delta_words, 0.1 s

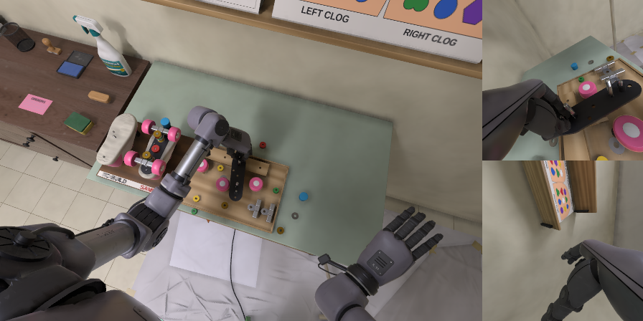R 368 570 44, 82 44 37, 18 -80 57, 96, tips 15 -12 123, 26 105 124, 5 106 125, -16 106 122, -40 102 103. L -8 783 314, -2 100 -9, -100 -1 6, 2, tips 15 -38 124, 21 -56 126, 5 -55 125, -12 -43 56, -28 -40 51. Base. Head 33 69. Camera 869, 0 93 36, 100 0 0

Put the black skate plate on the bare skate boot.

R right 1 tipaway 0i500500500m500500500r500500500 L right 1 tipaway 0 close 2t503475489i499515494m500512494r500500500l500500500 B466521499 E499500
